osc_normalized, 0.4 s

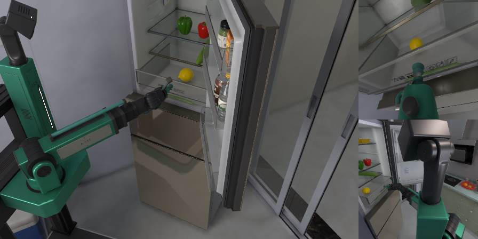R 418 612 1184, 17 97 -17, 96 -20 -20, 40. Camera 871 -684 2133, -23 72 -65, 95 30 0

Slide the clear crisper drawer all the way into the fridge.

[0.047, 0.278, -0.002, 0.000, 0.000, 0.000, -1.00]
